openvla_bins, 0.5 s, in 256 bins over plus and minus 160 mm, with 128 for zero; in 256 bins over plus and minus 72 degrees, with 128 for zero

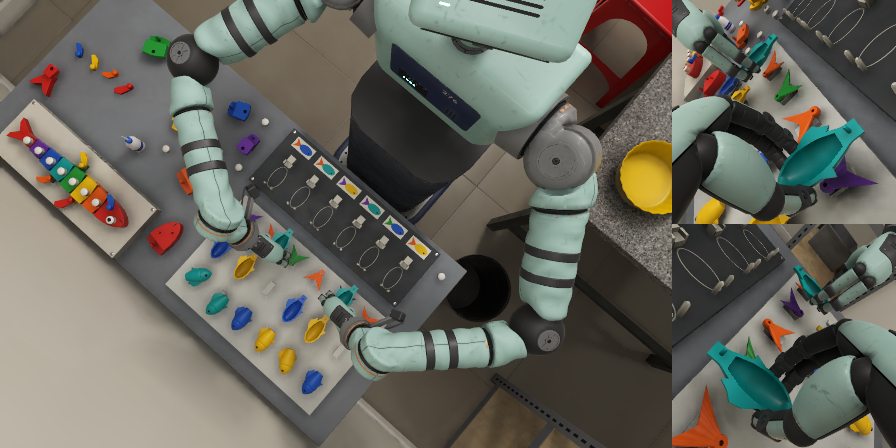R -133 58 966, -1 10 100, 75 66 -5, 23, tips 12 20 104, 20 57 106, 6 54 105. L 4 178 958, 0 10 99, 79 61 -6, 22, tips 12 -20 105, 21 -57 106, 6 -54 105. Base. Camera 1838, 0 -9 -100

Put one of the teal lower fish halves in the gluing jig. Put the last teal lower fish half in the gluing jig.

152 56 136 128 128 128 25 128 128 128 128 128 128 128 128 128 133 42 136 128 128 128 24 129 128 128 128 128 128 128 128 128 128 128 128
